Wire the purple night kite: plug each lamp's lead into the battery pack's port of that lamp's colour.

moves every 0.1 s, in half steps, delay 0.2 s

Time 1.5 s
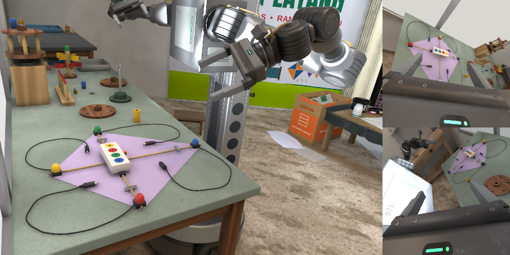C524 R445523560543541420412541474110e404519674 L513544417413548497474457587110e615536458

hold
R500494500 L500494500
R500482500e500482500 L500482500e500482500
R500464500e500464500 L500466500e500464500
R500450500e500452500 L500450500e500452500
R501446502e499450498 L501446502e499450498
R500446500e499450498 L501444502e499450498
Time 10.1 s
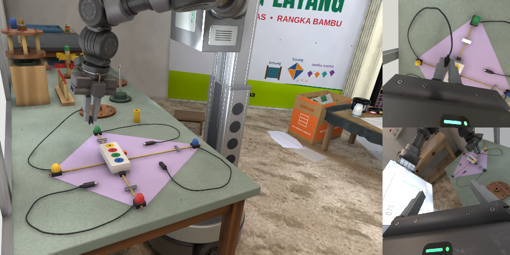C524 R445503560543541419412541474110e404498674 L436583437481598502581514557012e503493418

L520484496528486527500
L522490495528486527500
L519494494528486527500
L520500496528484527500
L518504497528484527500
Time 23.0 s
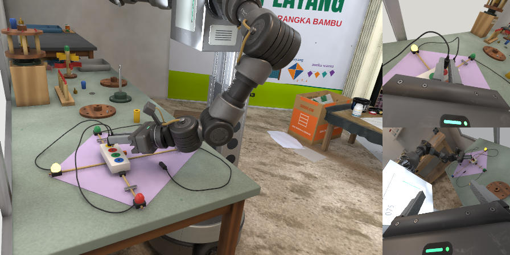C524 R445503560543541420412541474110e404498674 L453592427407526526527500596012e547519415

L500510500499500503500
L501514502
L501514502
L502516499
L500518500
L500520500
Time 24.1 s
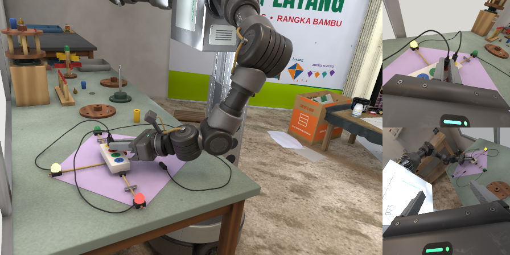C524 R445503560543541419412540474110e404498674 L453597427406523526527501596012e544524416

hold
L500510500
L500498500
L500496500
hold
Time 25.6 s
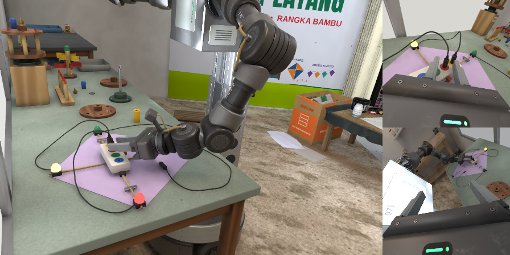C524 R445503559543541420412541474110e404498674 L455595427407525527527500596034e546522415

L525468498472522490500
L520472501470524489500
L516470502470526489500
L517470506470526490500
L516470507470524490500
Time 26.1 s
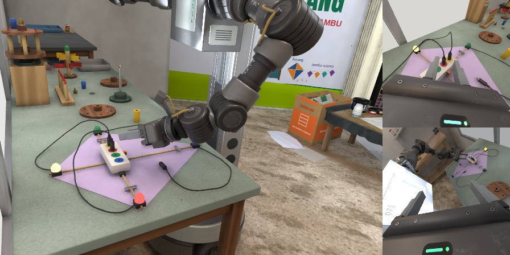C524 R445503560543541420412541474110e404498674 L463587426414537534542517589034e558509415

L515472509470524489500
L512474513471524488500
L512476513471524488500
L510478515470524489500
L511480517470524489500
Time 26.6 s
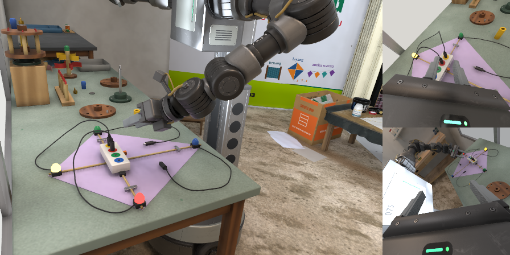C524 R445503560543541420412541474110e404498674 L466580428425554539561533572034e567502417

L510482520470524489500
L511484522471526488500
L509486522470526489500
L508490525470524489500
L509494527470524489500
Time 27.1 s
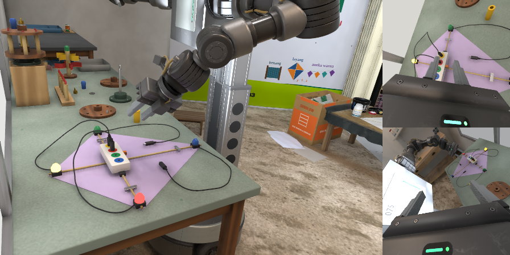C524 R445503560543541420412541474110e404498674 L469575432439570537578542546034e568500417

L509496527471524488500
L509498527470524490500
L508502529470524490500
L508506529470524489500
L508508529470524489500
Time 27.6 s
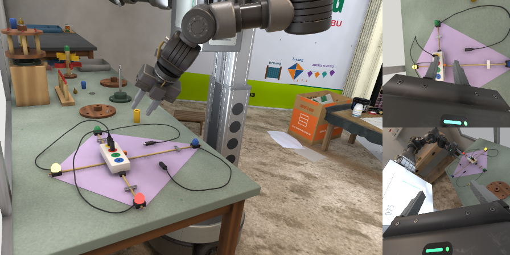C524 R445503560543541420412541474110e404498674 L471574439453584527588544518034e564499416

L509512529470524489500
L509516529471524488500
L509522529470524489500
L507524527470524489500
L509528527470524489500
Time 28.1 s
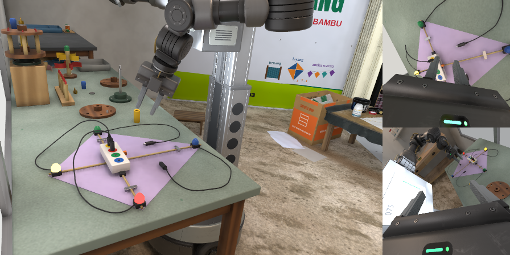C524 R445503560543541420412541474110e404498674 L473577446466593513593536488034e553499413

L507530523472524490500e413496498
L507534523470524490500
L506536519470524490500
L507542517470524489500e381510516
L504542511470524489500e376510524
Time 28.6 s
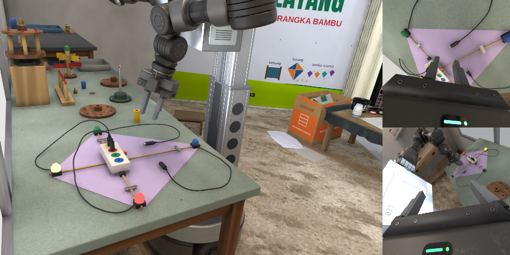C524 R445503560543541420412541474110e404498674 L475584452475597494590521461034e532499412

L501538508473520492500e381502526
L502532506478516494500e400502530
L501524502484512493500e424498524
L502518499490508496500e450500520
L502510499495504498500
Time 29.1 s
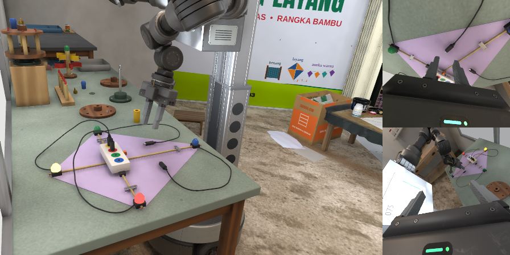C524 R445503560543541420412541474110e404498674 L476594454479595476582504443034e504501417

hold
hold
L502520499500500500511
L504540499
L504550499499500498500
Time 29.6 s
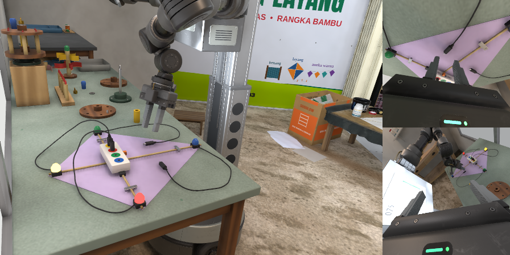C524 R445503560543541420412541474110e404498674 L476596454480594473580500441034e498501420

L500544500
L500534500
L500526500
L500514500
L500508500
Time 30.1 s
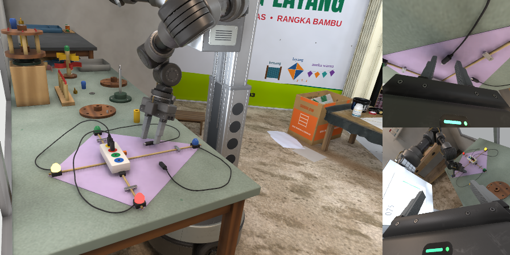C524 R445503560543541420412541474110e404498674 L476606454481594473580499441045e499510420

L500504500
hold
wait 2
L501500502500500500460
L501500502500500500460
L500500500500500500460
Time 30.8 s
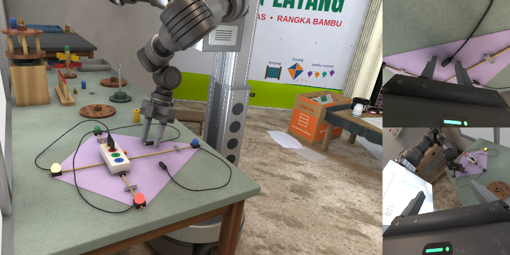C524 R445503560543541419412541474110e404498674 L476608454481594473580500441045e500512420

L502500499500500500471
hold
hold
L500486500503498501500
L499464498505496502500
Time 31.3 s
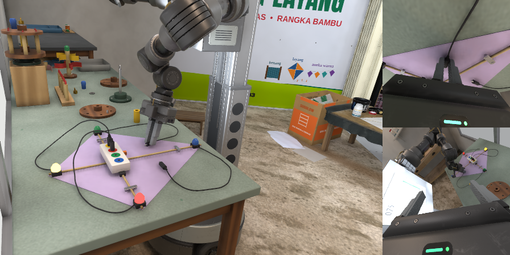C524 R445503560543541420412541474110e404498674 L476608454481594473580500441012e500512420

L497448497511490506500
L496444495519482510500
L494448491526476511500e596456470
L494452490529474512500
L491456489529472512500
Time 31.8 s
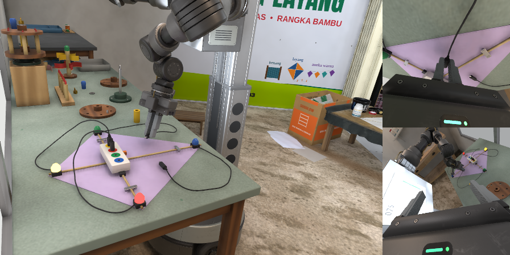C524 R445503560543541419412541474110e404498674 L476600454479595479584507447012e508505416

L490460487529472512500
L489462483529474512500
L488466481529474514500
L488468481529474514500
L487470479529472512500
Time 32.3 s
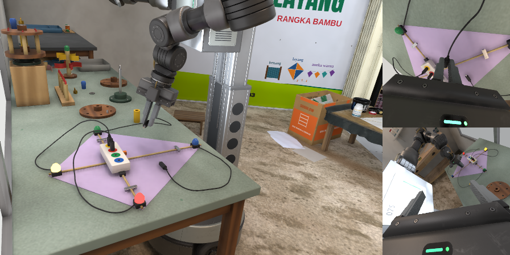C524 R445503560543541419412541474110e404499674 L474589450472596497592526472012e533499412

L487472477529474512500
L487476477527474513500
L486480476527472513500
L486482476529472512500
L485484474529472512500
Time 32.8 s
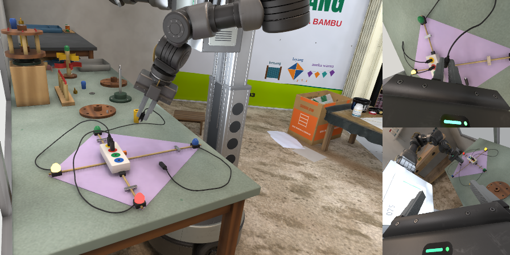C524 R445503560543541419412541474110e404499674 L470582445460591512592540501012e552499413

L485486474529474514500
L485490474529474514500
L485492474527474513500
L485494474527474513500
L483496474529472512500
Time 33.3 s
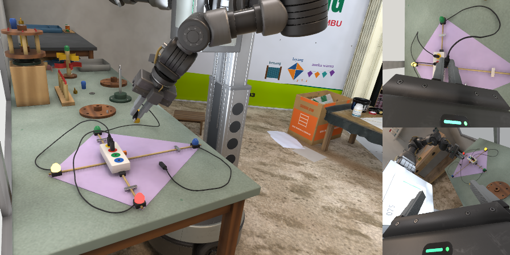C524 R445503560543541420412541474110e404499674 L467578439447581523583545533012e562500415

L485500474529472512500
L486502476529472512500
L486504476527474513500
L486506476527474513500
L488508477527474513500
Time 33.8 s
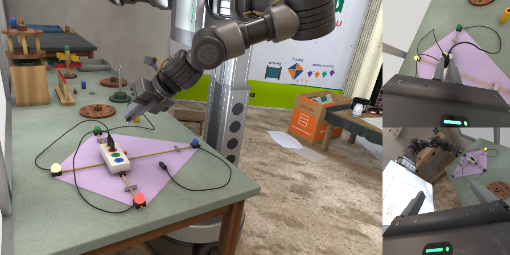C524 R445503560543541420412541474110e404499674 L463577432433569527567541562012e566501417

L489510478529472514500
L489514478529472514500
L490516480529474512500
L489518483527474513500
L490520485527472513500
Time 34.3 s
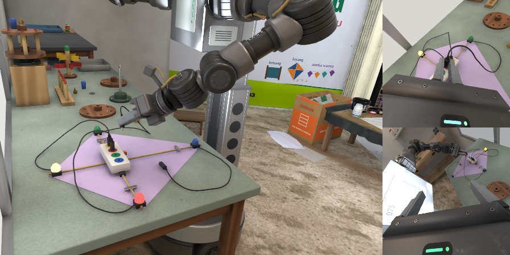C524 R445503560543541419412541474110e404499674 L460580426420554525546529584012e566503416

L492524486529472512500
L495526487529472512500
L496526489527474513500
L495524493522478511500
L496526495514486507500
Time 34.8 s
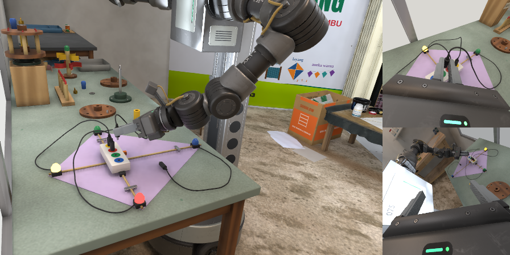C524 R445503560543541419412541474110e404499674 L457585422410540517522510597012e559508415

L499528496506492504500
L499524498
hold
hold
hold
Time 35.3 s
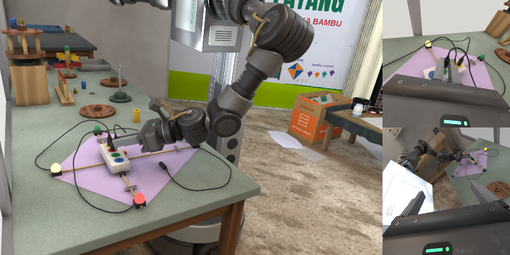C524 R445503560543541420412541474110e404499674 L457592421406533510511500599012e553514415

hold
L500500500
L499504498501500502500
L497510499501500504500
L498514501
L500516500
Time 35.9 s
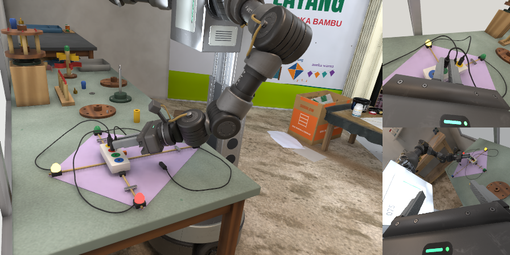C524 R445503560543541420412541474110e404499674 L457593421406533510511500599012e552515415

L500514500
L500518500
L501518502
L501522502
L500526500
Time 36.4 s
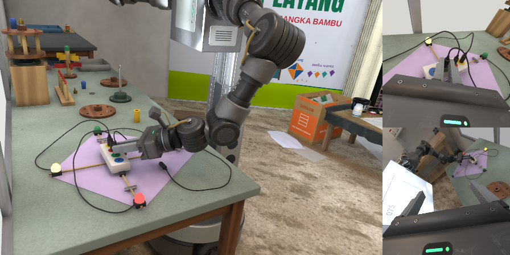C524 R445503560543541419412541474110e404499674 L456596421405531511511500599012e549518415

L500528500
L500526500
hold
hold
hold
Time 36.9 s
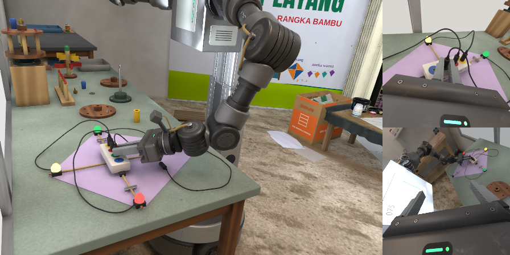C524 R445503560543541419412540474110e404499674 L456598421405529510511500599012e548521415

L500510500
L500500500
L500496500
hold
hold
hold
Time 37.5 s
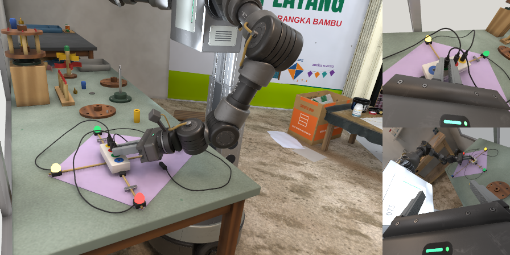C524 R445503559543541420412541474110e404499674 L456598421406532511511500599012e549519415

hold
L500498500501500502522
L502500499
hold
hold
hold
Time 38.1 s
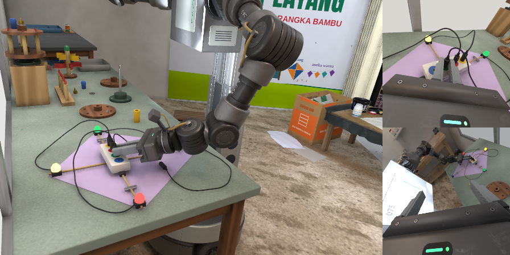C524 R445503560543541420412541474110e404498674 L456598421406531511511499599020e549519415

L521486498
L542472496
L547464494509492494500
L537466496519482488500
L525468498526476483500
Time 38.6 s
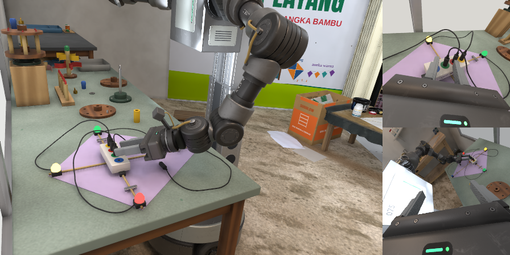C524 R445503559543541420412541474110e404499674 L460595420406531510511499599034e553517415

L521472498527474482500
L519472499527474482500
L518472497527474482500
L516472498526476483500
L516474498526476483500
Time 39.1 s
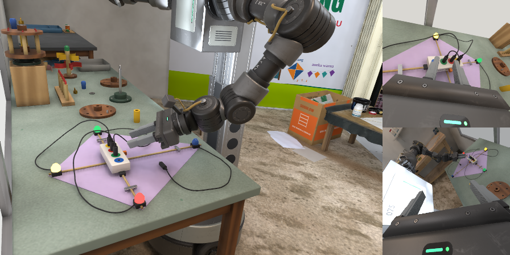C524 R445503560543541420412541474110e404499674 L467588419409542500490479597034e566507417

L515474500527474482500
L515474500527474482500
L515476500526474483500
L514478498526474483500
L515480500527474482500
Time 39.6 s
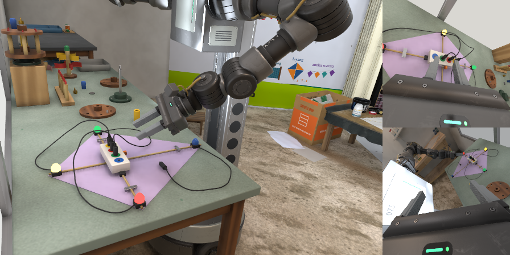C524 R445503560543541420412541474110e404499674 L471581419418556492465461585034e576500420

L513482501527476482500
L515486500527476482500
L513486501527474482500
L515490500527474482500
L516492502527474482500
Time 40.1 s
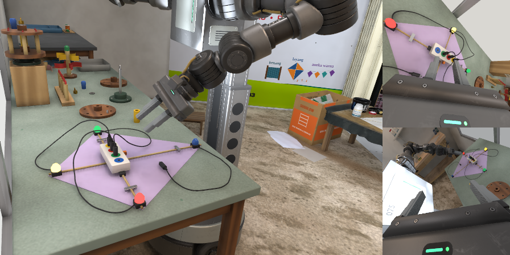C524 R445503560543541420412541474110e404499674 L475576419429570490442451565034e580497422

L516496502526474483500
L516498502527474482500
L516502502527474482500
L516504502527474482500
L516508502527474482500
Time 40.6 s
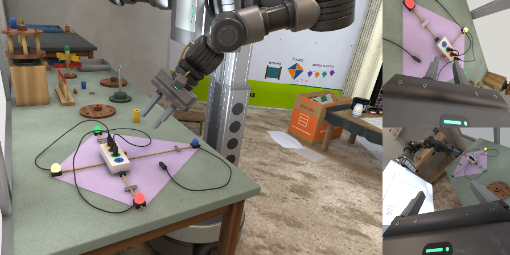C524 R445503560543541419412541474110e404499674 L479574419442581493423449538034e578496421

L516510502527476482500
L516514502527476482500
L516516502526474483500
L516520502526474483500
L516524502526474483500
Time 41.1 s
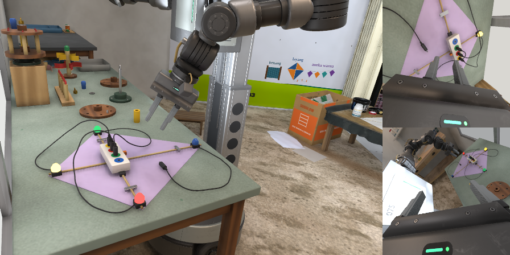C524 R445503560543541419412541474110e404499674 L483576420456590502411456507034e573497419

L514528503527474482500
L514530503527476482500
L514532503527476482500
L512536502526476483500
L510538503526474483500
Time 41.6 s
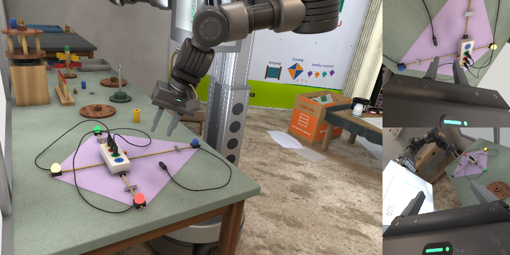C524 R445503560543541419412541474110e404499674 L487583421467593515407471478034e568499417

L507540501526474483500
L507536501522478485500
L503532501519482488500
L503524501513488490500
L501516502509492494500
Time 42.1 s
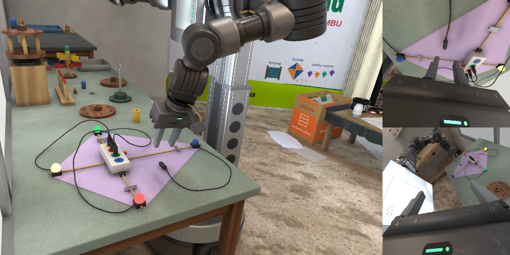C524 R445503560543541419412541474110e404499674 L489592421476593529412492454034e561503415

L501508502505496496500
L500502500502498499500
L500500500
hold
hold
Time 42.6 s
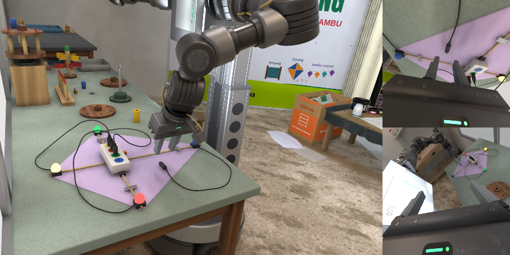C524 R445503560543541419412541474110e404499674 L489596421479591535415500448034e557505414

L501520502
L501540502e486506497
L503550501
L499542498
L500534500
